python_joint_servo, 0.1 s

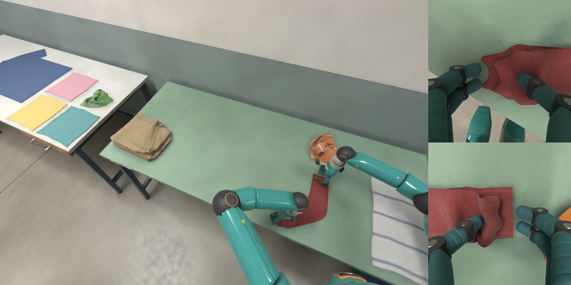R joints 106 45 -84 66 -85 79 -115, 622 -144 824, 1 1 -100, 93 -37 0, 42, tips 0 -30 145, 12 29 146, -12 29 146. L joints 112 59 -94 122 -92 71 10, 406 114 822, 0 0 -100, 24 -97 0, 46, tips 0 32 145, 12 -31 146, -12 -31 147. Torso joints 409. Base. Camera 148 422 1786, 59 2 -81, 2 -100 -1
right.servo_j([1.853, 0.781, -1.462, 1.150, -1.481, 1.382, -2.004])
right.gripper.move(0.042)
right.move_thumb(0.000, -0.030, 0.145)
right.move_index(0.012, 0.029, 0.146)
right.move_middle(-0.012, 0.029, 0.146)
left.servo_j([1.956, 1.031, -1.640, 2.126, -1.598, 1.239, 0.178])
left.gripper.move(0.046)
left.move_thumb(0.000, 0.032, 0.145)
left.move_index(0.012, -0.031, 0.146)
left.move_middle(-0.012, -0.031, 0.147)
torso.move(0.409)
base.move(0.000, 0.000, 0.000)

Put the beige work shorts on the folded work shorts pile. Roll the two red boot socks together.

right.servo_j([1.853, 0.776, -1.461, 1.134, -1.480, 1.383, -2.015])
left.servo_j([1.954, 1.040, -1.641, 2.133, -1.600, 1.239, 0.177])
left.gripper.move(0.047)
left.move_index(0.012, -0.032, 0.146)
